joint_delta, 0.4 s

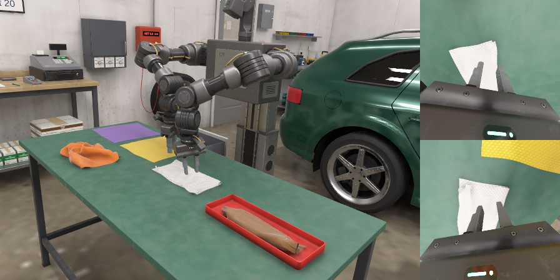R joints 93 -1 -116 93 -64 5 68, 458 -20 890, -6 -1 -100, -90 -43 6, 30. L joints 94 21 -122 84 -62 16 39, 541 211 890, -15 -4 -99, 91 -41 -12, 30. Torso joints 786. Base. Camera 1292 1080 1389, -66 -68 -31, -73 68 5

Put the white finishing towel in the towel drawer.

R522449477553516464419504 L516448459472531537349503 T499 B500500500
